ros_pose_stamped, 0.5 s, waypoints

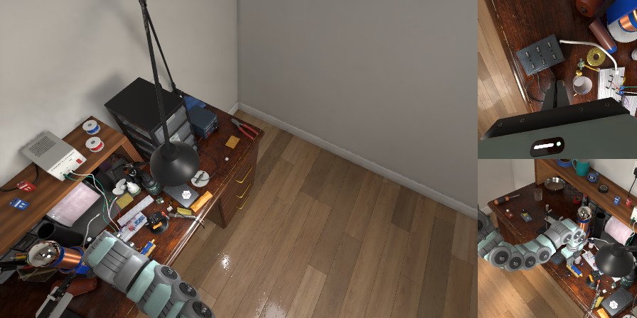R 264 431 31, -5 1 -100, 26 97 0, 4. Base. Camera 285 20 979, 49 15 -86, 29 -96 0
pose: {position: {x: 0.2642, y: 0.4306, z: 0.0305}, orientation: {x: -0.129, y: -0.991, z: -0.002, w: 0.024}}
gripper: {position: 0.0037}
base: {forward: 0.0000, left: 0.0000, turn_left: 0.000}

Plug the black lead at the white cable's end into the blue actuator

pose: {position: {x: 0.2662, y: 0.4312, z: 0.0293}, orientation: {x: -0.129, y: -0.991, z: -0.002, w: 0.024}}
gripper: {position: 0.0188}
base: {forward: 0.0001, left: 0.0000, turn_left: 0.000}
